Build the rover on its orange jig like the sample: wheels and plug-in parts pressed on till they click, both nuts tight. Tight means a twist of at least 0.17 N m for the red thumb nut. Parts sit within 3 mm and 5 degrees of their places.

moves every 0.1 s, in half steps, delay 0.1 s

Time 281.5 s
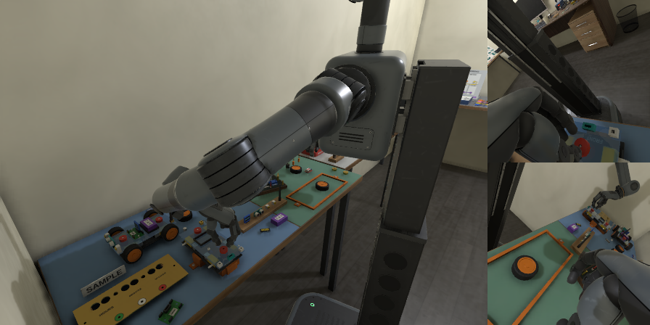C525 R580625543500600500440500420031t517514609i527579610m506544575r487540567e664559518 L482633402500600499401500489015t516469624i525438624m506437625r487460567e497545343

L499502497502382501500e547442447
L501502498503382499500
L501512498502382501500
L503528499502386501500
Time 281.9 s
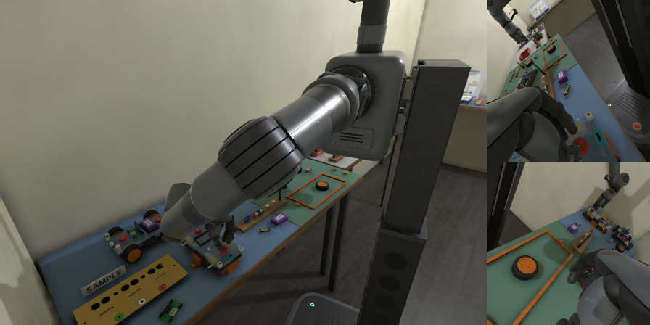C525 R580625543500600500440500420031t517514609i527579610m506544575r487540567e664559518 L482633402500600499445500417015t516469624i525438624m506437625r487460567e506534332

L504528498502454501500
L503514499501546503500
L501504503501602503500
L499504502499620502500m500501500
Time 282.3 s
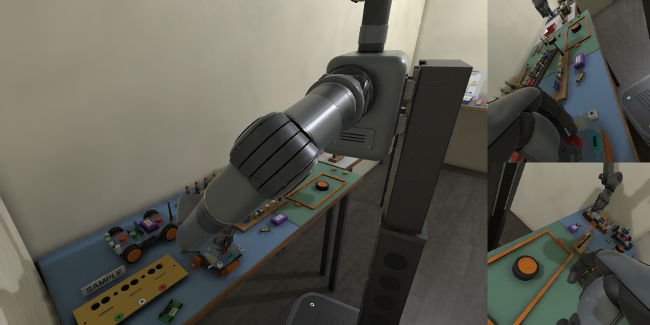C525 R581625542500600500440500420031t517514609i527579610m506544575r487540567e664559518 L483637402500600500454500411015t517469624i525437624m506438625r487460567e510533329

L499504502499622502500t500499499
L501502503497622501500i500501501
L502502504497622501500
L502502504497622501500t499498499
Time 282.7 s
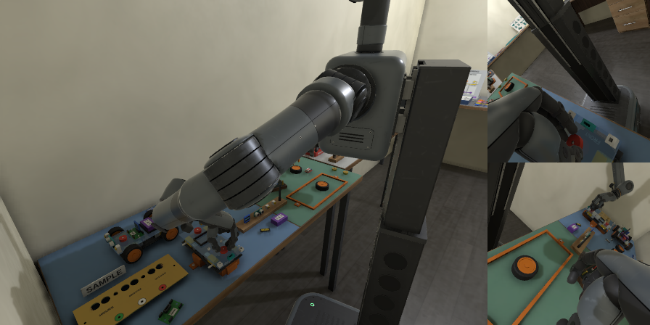C525 R581625543500600500440500420031t517514609i527579610m506544575r487540567e664559518 L482637402499600500402499478016t518470624i525437625m506438624r487460567e500543339

L502500504497624501500
L502500504497624501500t498497499
L502500504497622501500i500502499
L502500504499622502500t499498500
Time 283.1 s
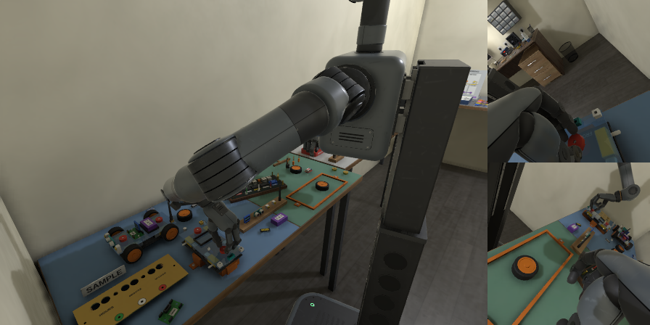C525 R580625543500600500440500420031t517514609i527579610m506544575r487540567e664559518 L482637402500600500421500562015t517469623i525437626m506438624r487460567e491547350

L502500504499622502500
L501500503497618501500
L499488502498552499500i500503499
L497474501500460500500t501501501
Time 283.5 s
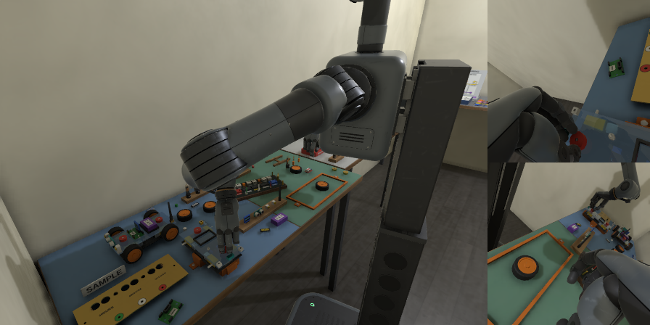C525 R581625543500600500440500420031t517514609i527579610m506544575r487540567e664559518 L483636403500600500490500600013t516467623i525437625m506438624r487460567e487545355

L498478499500402500500
L497490498501384498500i500499500
L498500496501382498500
L498502496502382501500
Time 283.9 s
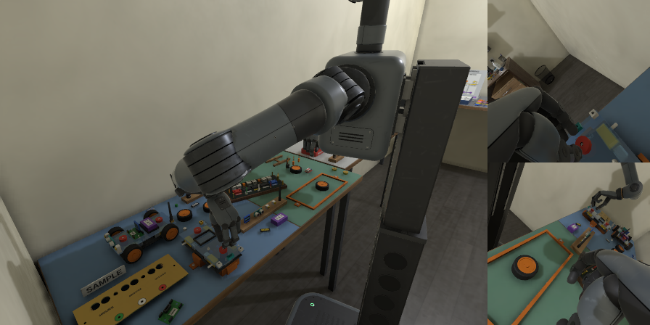C525 R580625543500600500440500420031t517514609i527579610m506544575r487540567e664559518 L482632403500600500428500570013t517468624i525439624m506438624r487460567e489545352

L500502496502382501500
L500502496503384499500
L499502497503384499500
L499502497502382501500
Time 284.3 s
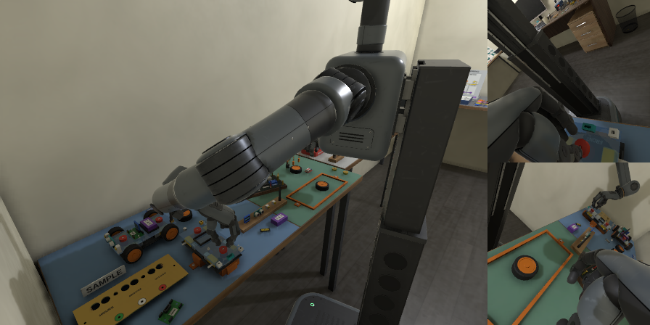C525 R580625543500600500440500420031t517514609i527579610m506544575r487540567e664559518 L482633402500600499401500490014t517468624i525438624m506438624r487460567e496544343

L502512497502382501500e550454446
L502528497503386499500e546458456
L501526498502452501500
L500512500501546503500
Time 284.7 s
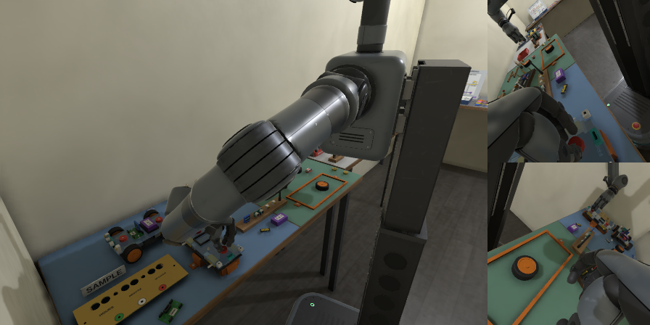C525 R581625543500600500440500420031t517514609i527579610m506544575r487540567e664559518 L482636402501600499439500420014t517468624i525438624m506438625r487460567e506536332

L500504504501604503500m500499500
L500504504500620500500t499500499
L500502504498622499500
L502500504497622501500t498500499
